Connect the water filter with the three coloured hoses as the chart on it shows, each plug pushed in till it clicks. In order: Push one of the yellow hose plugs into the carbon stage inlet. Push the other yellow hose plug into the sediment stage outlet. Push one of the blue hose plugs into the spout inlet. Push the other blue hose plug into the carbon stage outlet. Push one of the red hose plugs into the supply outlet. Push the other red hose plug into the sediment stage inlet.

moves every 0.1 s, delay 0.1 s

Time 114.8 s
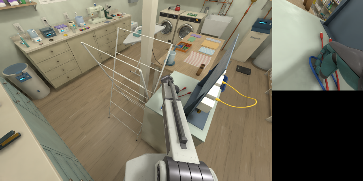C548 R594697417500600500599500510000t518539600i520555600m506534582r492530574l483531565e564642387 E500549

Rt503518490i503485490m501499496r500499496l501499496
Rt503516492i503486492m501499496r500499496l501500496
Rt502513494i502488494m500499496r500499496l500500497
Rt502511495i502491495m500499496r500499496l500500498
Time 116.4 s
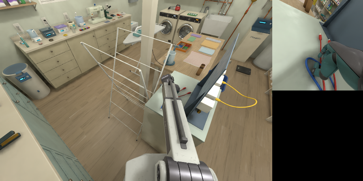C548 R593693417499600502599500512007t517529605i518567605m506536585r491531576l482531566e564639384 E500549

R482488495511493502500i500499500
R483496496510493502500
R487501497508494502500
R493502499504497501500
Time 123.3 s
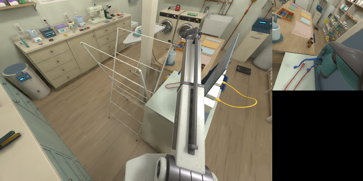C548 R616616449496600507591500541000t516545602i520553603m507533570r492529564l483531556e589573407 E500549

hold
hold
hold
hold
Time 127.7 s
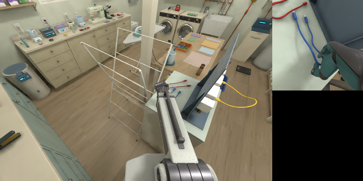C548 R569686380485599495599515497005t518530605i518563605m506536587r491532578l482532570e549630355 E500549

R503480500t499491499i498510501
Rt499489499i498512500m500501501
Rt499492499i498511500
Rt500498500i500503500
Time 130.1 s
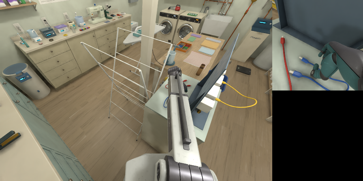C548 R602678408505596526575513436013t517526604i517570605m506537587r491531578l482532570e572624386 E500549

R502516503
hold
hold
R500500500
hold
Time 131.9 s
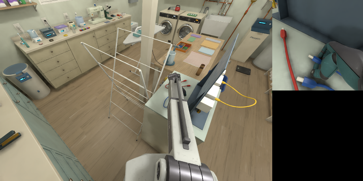C548 R609697414507596526574513434008t517528604i519565600m506536587r491531578l482532570e578642394 E500549

Rt503520490i503485494m500498496r500499496
R500506502t502515494i502490497m500498496r500499496l502500496
R500506501500500500500t502514495m500499496r500499496l501499496
Rt502517492i502488494m500499496r500499496l501499496
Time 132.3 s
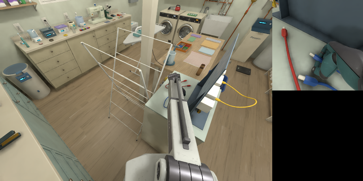C548 R609698414506596527574513435000t518534601i520559599m507534581r492530574l483531566e578642393 E500549

Rt501518492i501487494m500499496r500499496l501499496
Rt502522488i502482491m500499496r500499496l501500496
Rt502522487m500499496r500499496
Ri503481490m500499496r500499496
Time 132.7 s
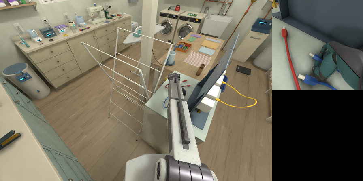C548 R608697415507596527575513435000t518536602i520560600m507533576r492529569l484530560e578642394 E500549

Rt503522486m500500496r500500496l500501498
R500504501
R500495501
R500483501i504481488m500500499r500501497
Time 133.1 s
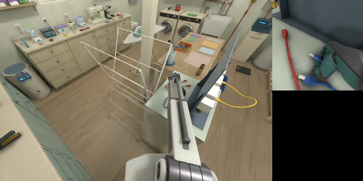C548 R608697415507596526575513435000t518536602i519560601m507533571r492528566l483531557e578642394 E500549

R500469500i505480485
R499460498501499500500t502517489i504482487m500500499r500500497l500500499
R495454494502496501500t502513493i503486491m500499498r500500497l500500498
R491450490503494501500t502512494i503487492l500500499
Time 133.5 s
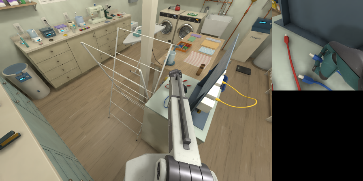C548 R608686414506596527575513435000t518537603i519561603m507533570r492529564l483531556e577632392 E500549

R487450486505492501500t502514492i503485490m501500500r500500499l501500501
R485452484506490502500t502517489i504483487m500500501
R483452483507487502500t503520487i505481485l501500502
R483452486508486503500t503521486i505479483
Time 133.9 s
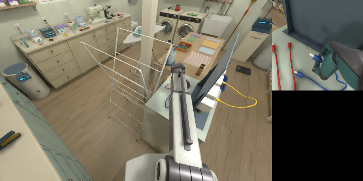C548 R603665409501594534581519445000t517536603i519561603m507532569r493528563l483531555e573613380 E500549

R483452492509484504500
R485453498509483504500m500501500
R487453504509483504500
R488453509509484504500
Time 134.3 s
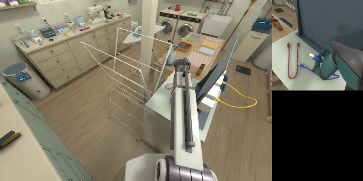C548 R595644405488589544590529467000t517537603i519560603m507532569r493528563l483531556e571597366 E500549

R488452511508484505500
R487451512508484505500
R485450511507484506500
R481452508506485507500
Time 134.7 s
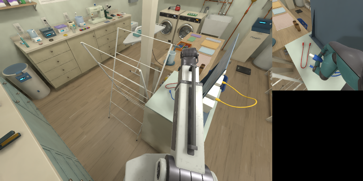C548 R589623409471582549593537493000t517537603i519560603m507533570r493528563l483531556e572581361 E500549

R478453504504486508500
R475454500502487508500
R473457496500487509500
R470458493499487510500
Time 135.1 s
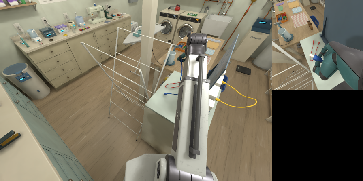C548 R579603411454576546588546514000t517537603i519560603m507533570r493528563l483531556e573565359 E500549

R469459490498488510500
R469460488497489509500
R470460487498489508500
R471459487498489508500
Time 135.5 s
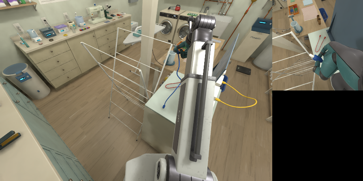C548 R566585406437570535578557527000t517537603i519560603m507533570r493528563l483531556e571549357 E500549

R472458486498489508500
R474459487499490507500t504521487i505479482
R478463488500492505500
R482468490500493504500
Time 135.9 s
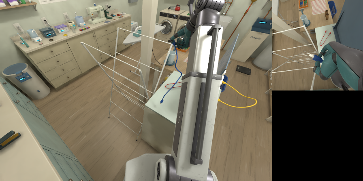C548 R553567399426563524567564537000t516537603i519560603m507533570r493528563l483531556e568534355 E500549

R485473492500494504500
R490480495501496503500
R496490498t505518490i504481485
R499498501500499501500t505514493i503484488m500499499l500500499
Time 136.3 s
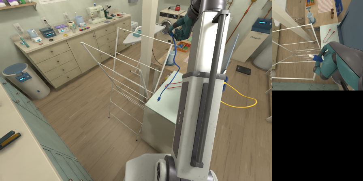C548 R547555395422560519561567542000t516537603i519560603m507533570r493528563l483531556e566525353 E500549

Rt504509497i502488492r499500498
Rt503508497i502490493r499500499
R501500501l501500501
Ri500489493m500501501l501500502
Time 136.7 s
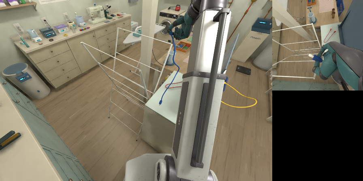C548 R546554395421559518560567543000t517536604i521560603m507532569r492528562l483531555e566524353 E500549

hold
hold
hold
hold
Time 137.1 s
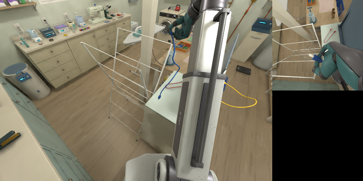C548 R546554395421559518560567543000t518535604i520560602m507533570r492528563l483531556e567524353 E500549

hold
hold
hold
hold
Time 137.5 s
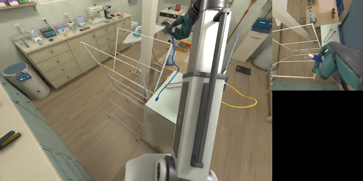C548 R546554395421559518560567543000t518535604i520560602m507533570r492528563l483531556e566524353 E500549

hold
hold
hold
hold
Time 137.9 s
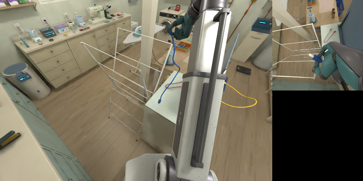C548 R546554395421559518560567543000t518535605i520560602m507533570r492528563l483531556e566524353 E500549

hold
Rt503510495i501491494
hold
hold
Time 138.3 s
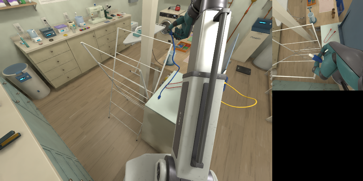C548 R546554395421559518560567543000t518535605i520560602m507533570r492528563l483531556e566524353 E500549

hold
hold
hold
hold
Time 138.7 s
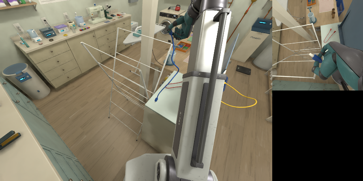C548 R546554395421559518560567543000t519535605i519560602m507533570r492528563l483531556e566524353 E500549

hold
hold
hold
hold
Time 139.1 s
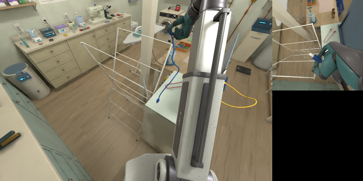C548 R546554395421559518560567543000t519535605i519560602m507533570r492528563l483531556e566524353 E500549

hold
hold
hold
hold
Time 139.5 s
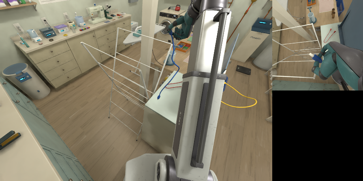C548 R546554395421559518560567543000t519535605i519560602m507533570r492528563l483531556e566524353 E500549

hold
hold
Rt501511494
hold
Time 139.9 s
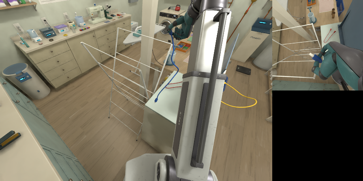C548 R546554395421559518560567543000t519535605i519560602m507533570r492528563l483531556e566524353 E500549

hold
B498498501
B494493503
B488486507
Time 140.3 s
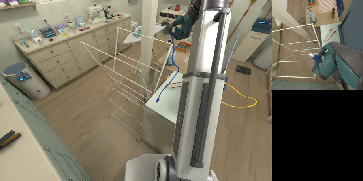C548 R546554395421559518561567543000t518535604i519560602m507533570r492528563l483531556e567524352 E500549

B482479510
B477473512
B473468515
B469463518
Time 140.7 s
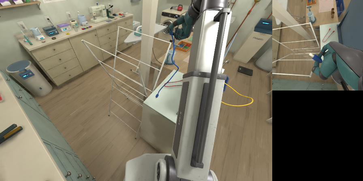C548 R547554395421559518560567543000t518535604i519560602m507533570r492528563l483531556e567524353 E500549

B465459519
B462456520
B461454522
B460453523
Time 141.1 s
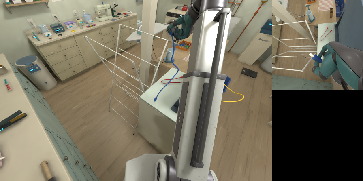C548 R546554395421559518561567543000t518535604i519560602m507533570r492528563l483531556e567524353 E500549

B460452522
B460453522
B462455521
B465458520
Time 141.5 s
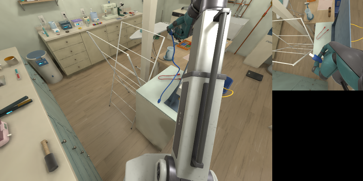C548 R546554395421559518560567543000t518535604i519560602m507533570r492528563l483531556e566524353 E500549

B468461518
B471467516
B476472513
B481478510
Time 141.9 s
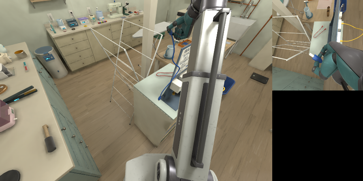C548 R546554395421559518560567543000t518535604i519560602m507533570r492528563l483531556e566524353 E500549

B486484508
B492491505
B497495502
B497492501
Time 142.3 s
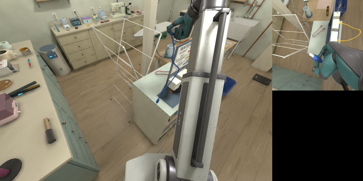C548 R546554395421559518560567543000t518535604i519560602m507533570r492528563l483531556e566525354 E500549

B495485501
B493475502
B490467504
B488459505
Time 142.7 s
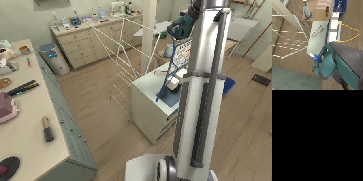C548 R547554395422559518561567543000t518535604i519560602m507533570r492528563l483531556e568524353 E500549

B486452505
B484447506
B483444506
B483442507
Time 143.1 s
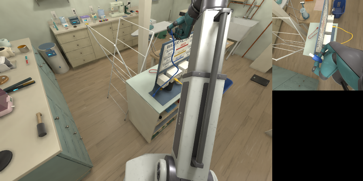C548 R547554395421559518561567543000t518535604i519560602m507533570r492528563l483531556e567524353 E500549

B483442507
B483443506
B484447506
B486452506
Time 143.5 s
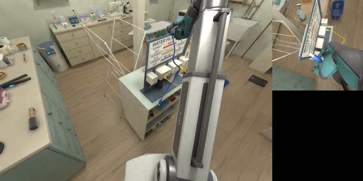C548 R546554395421559518560567543000t518535604i519560602m507533570r492528563l483531556e566524353 E500549

B488458505
B489465504
B492474503
B495483502
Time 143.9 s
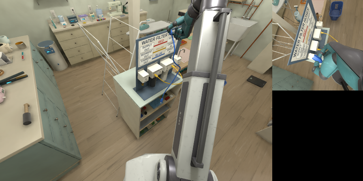C548 R546554395421559518560567543000t518535604i519560602m507533570r492528563l483531556e566524353 E500549

hold
hold
hold
hold
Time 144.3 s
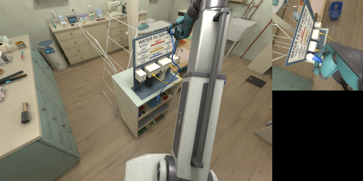C548 R546554395421559518560567543000t518535604i519560602m507533570r492528563l483531556e566524353 E500549

R513510500500500498500
R524520501499501496500
R533529502499501494500t501512493i501490495
R538533503499501492500t501515491i502488493
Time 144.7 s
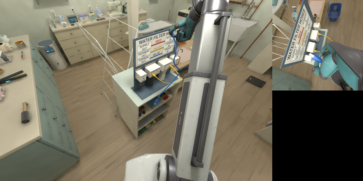C548 R551558395423561518562565543000t518535604i519560602m507533570r492528563l483531556e569527353 E500549

R540535504498501491500t502517489i503486491
R541537507498501491500t503519488i504484489
R540537510499501491500t503521486i504482487
R540537512499500491500t504523484i505480484
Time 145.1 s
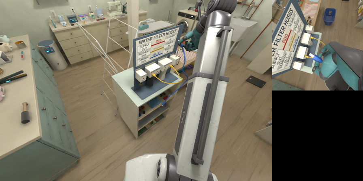C548 R567573396431570518570559541000t518536604i519560602m507533570r492528563l483531556e578538354 E500549

R539537516500500491500
R537537519500500492500i505481485
R535537523500500492500
R534537526501500492500
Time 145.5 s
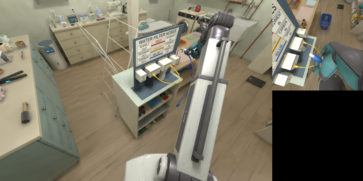C548 R584589402439577517576551541000t518536604i519559602m507533570r492528563l483531556e587550359 E500549

R531537529501500492500
R529537530501500492500
R527537532500499492500
R526538533500499491500
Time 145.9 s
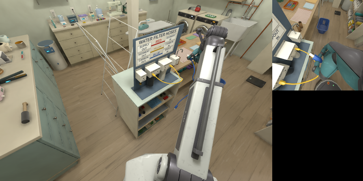C548 R597605413447583517580542542000t518536604i519559602m507533570r492528563l483531556e595563368 E500549

R524539534499498490500
R522539534497498490500
R520539536496497489500
R518540536495496488500
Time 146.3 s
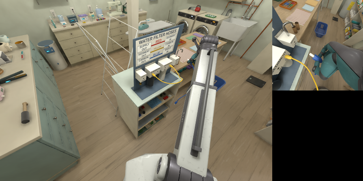C548 R608621426457589513583533544000t518536604i519560602m507533570r492528563l483531556e599575382 E500549

R514539536494496488500
R510538535494496489500
R504533533496497491500
R498527529497498493500
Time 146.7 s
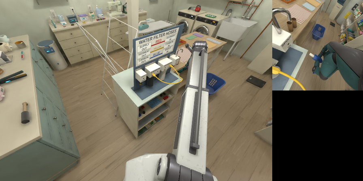C548 R615638440471596503585524547000t518536604i519560602m507533570r492528563l483531556e600588399 E500549

R494520523498499495500
R492513516499499498500
R494506509t502521486i504482486
Rt502517490i504485490m500499499l501500500
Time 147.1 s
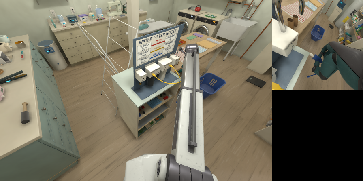C548 R614647449478597499585520548000t518536604i519560602m507533570r492528563l483531556e596596409 E500549

R500500501500500499500t501512493i502489493m500499498r500500498l500500499
Rt502510495i502491495m500500499
Rr500500499l501500501
Rt501510494m500500501
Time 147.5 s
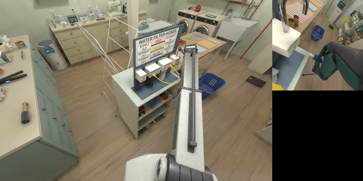C548 R613648450478598499585519549000t518536604i519560603m507532568r492528562l482531555e596596410 E500549

hold
hold
hold
hold
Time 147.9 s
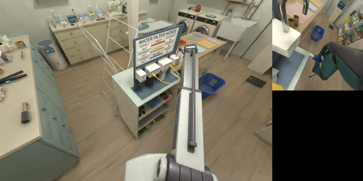C548 R613648450478598499585519549000t517536604i519560603m507532569r492528563l483531555e596596410 E500549

hold
hold
hold
hold
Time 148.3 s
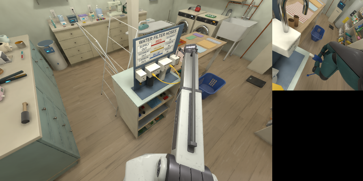C548 R613648450478598499585519549000t517536604i519560603m507532569r492528563l483531555e596596410 E500549

hold
hold
hold
hold
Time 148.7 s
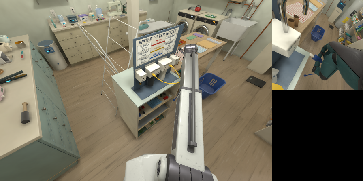C548 R613648450478598499585519549000t517536604i519560603m507532569r492528563l483531555e596596410 E500549

hold
hold
Rt502509495m500501500r500501500l500500502
hold
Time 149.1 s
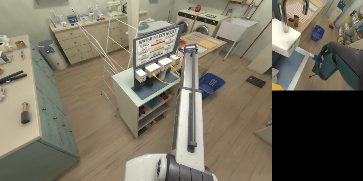C548 R613648450478598499585519549000t517536604i519560603m507532569r492528563l483531555e596596410 E500549

hold
hold
hold
hold
